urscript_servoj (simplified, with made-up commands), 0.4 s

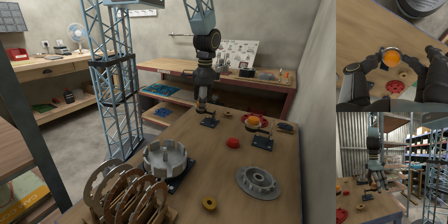R joints 53 76 28 113 74 -28 143, 514 -228 906, 1 0 -100, -14 99 -1, 53, tips 0 -39 176, 30 94 176, 0 37 178, -30 95 176. Torso joints 873. Camera 599 -951 1238, -29 84 -46, 95 32 -1
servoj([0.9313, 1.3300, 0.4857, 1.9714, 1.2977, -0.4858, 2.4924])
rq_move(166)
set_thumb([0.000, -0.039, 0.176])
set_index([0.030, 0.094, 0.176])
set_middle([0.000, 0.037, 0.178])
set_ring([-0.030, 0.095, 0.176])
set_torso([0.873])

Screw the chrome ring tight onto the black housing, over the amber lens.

servoj([0.9337, 1.3213, 0.4874, 1.9798, 1.3018, -0.4864, 2.4931])
rq_move(163)
set_thumb([0.000, -0.040, 0.176])
set_index([0.030, 0.094, 0.177])
set_middle([0.000, 0.038, 0.179])
